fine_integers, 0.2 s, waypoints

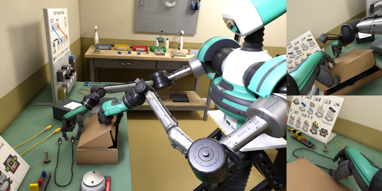R 670 -95 56, 1 43 -90, 99 13 8, 14, tips 15 27 125, 15 68 125, 7 43 74, -10 40 66, -21 39 59. L 521 -79 133, 18 -21 -96, -98 5 -19, 28, tips 16 -16 124, 15 -74 125, 6 -43 73, -10 -41 65, -22 -40 58. Base. Camera 512 679 570, -15 -91 -38, -99 14 6
67037,-9544,5635,-18453,-21388,-4924,1378,1490,2678,12452,1481,6772,12527,672,4341,7415,-971,4028,6625,-2146,3942,5925,52131,-7888,13320,21059,-22654,4361,2805,1551,-1572,12421,1528,-7411,12521,607,-4344,7311,-991,-4062,6491,-2175,-3955,5828,0,0,0

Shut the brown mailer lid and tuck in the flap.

66989,-9491,5568,-18476,-21374,-4941,1842,1512,2228,12498,1516,6765,12523,664,4305,7382,-971,4028,6629,-2111,3949,5858,52212,-7844,12886,21129,-22792,4607,1312,1545,-1969,12405,1439,-7306,12530,604,-4363,7260,-993,-4064,6509,-2152,-3956,5829,3,3,0
